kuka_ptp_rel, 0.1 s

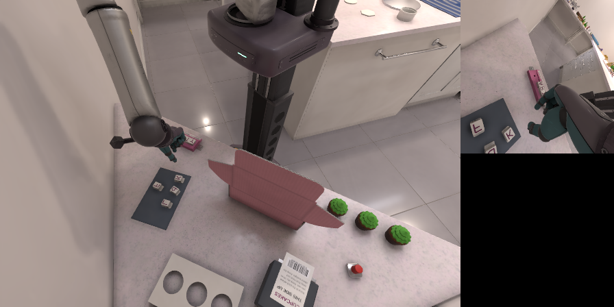R joints 19 81 42 99 108 -69 3, 402 44 98, -5 18 -98, -49 -86 -13, 16, tips 15 25 124, 15 69 126, 6 44 74, -10 40 65, -21 39 59. Torso joints 930. Base. Camera 513 475 693, -36 -44 -82, -78 63 1

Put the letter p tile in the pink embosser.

PTP_REL {A1 -1.30, A2 0.96, A3 0.56, A4 -2.86, A5 2.40, A6 -1.32, A7 2.51}
GRIP(16.0)
